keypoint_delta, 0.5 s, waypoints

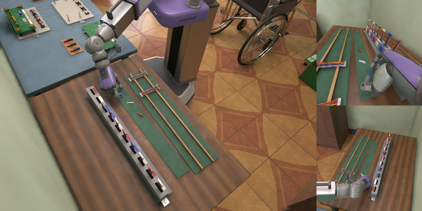R -111 768 613, 47 88 -1, 5 -3 -100, 10, tips 18 27 104, 18 69 105, 6 36 87, -8 31 79, -18 32 70. Base. Camera 1593, 6 81 58, 100 -7 0

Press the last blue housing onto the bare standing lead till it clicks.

R500522498499500501501500510t500500500i500500500m500499499r500500499l501500500 B500500500
